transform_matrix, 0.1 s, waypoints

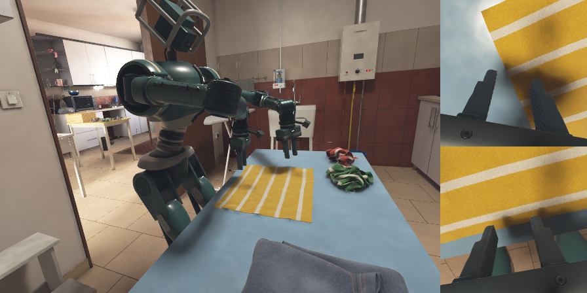R 296 15 866, -1 -1 -100, 0 -100 1, 40. L 469 178 870, 12 0 -99, -55 -83 -6, 40. Base. Camera 579 -784 1172, -41 88 -25, 91 41 -8
right matrix: 1.000 0.005 -0.010 0.296 0.005 -1.000 -0.007 0.015 -0.010 0.007 -1.000 0.866; gripper: 0.040
left matrix: 0.827 -0.550 0.117 0.469 -0.554 -0.833 -0.005 0.178 0.100 -0.061 -0.993 0.870; gripper: 0.040
base: 0.000 0.000 0.000

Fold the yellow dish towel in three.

right matrix: 0.998 0.007 0.066 0.295 0.007 -1.000 0.005 0.101 0.066 -0.005 -0.998 0.863
left matrix: 0.931 -0.338 0.141 0.507 -0.338 -0.941 -0.025 0.178 0.141 -0.025 -0.990 0.866
